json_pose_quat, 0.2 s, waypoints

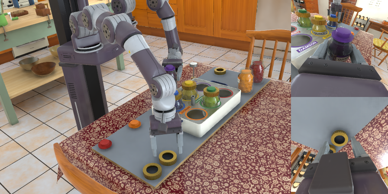R 528 -519 54, 3 -9 -100, 90 44 -1, 72. L 393 -73 96, 17 -97 -18, -98 -17 -1, 68. Base. Camera 796 -1200 660, -38 79 -48, 92 38 -10
{"right": {"position": [0.528, -0.519, 0.054], "rotation": [0.039, 0.526, 0.849, -0.030], "gripper": 0.072}, "left": {"position": [0.393, -0.073, 0.096], "rotation": [0.411, 0.586, -0.494, 0.493], "gripper": 0.068}, "base": [0.000, 0.000, 0.000]}

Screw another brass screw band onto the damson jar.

{"right": {"position": [0.528, -0.519, 0.027], "rotation": [0.042, 0.538, 0.842, -0.030]}, "left": {"position": [0.392, -0.073, 0.097], "rotation": [0.412, 0.585, -0.494, 0.494], "gripper": 0.058}, "base": [0.000, 0.001, 0.000]}
